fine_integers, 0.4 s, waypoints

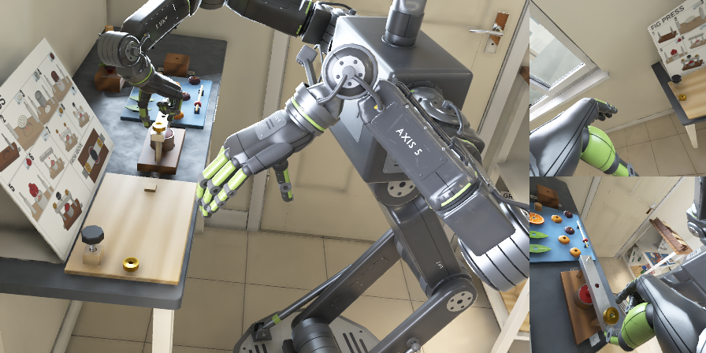R 454 -195 132, 0 -3 -100, -91 -41 1, 26, tips 15 18 124, 15 75 125, 7 43 74, -10 41 66, -21 39 59. L 407 359 324, 0 -1 -100, -100 0 0, 96, tips 15 12 123, 21 -106 124, 4 -106 125, -13 -107 122, -28 -104 102. Base. Camera 613 987 806, -28 -78 -56, -96 26 13
45418,-19460,13179,26194,-16863,263,2575,1485,1839,12391,1486,7496,12530,655,4332,7418,-985,4051,6567,-2143,3872,5907,40651,35928,32443,22201,-22188,84,9600,1509,1198,12309,2109,-10565,12424,399,-10619,12530,-1253,-10689,12154,-2813,-10437,10222,0,0,0

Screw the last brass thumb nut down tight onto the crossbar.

45417,-19709,13736,30970,-3382,225,2600,1500,1849,12393,1506,7499,12528,655,4347,7372,-988,4002,6575,-2053,3879,5880,40678,35897,32472,22199,-22190,93,9600,1509,1198,12309,2109,-10565,12424,400,-10619,12530,-1253,-10689,12154,-2813,-10437,10222,-2,-3,-1
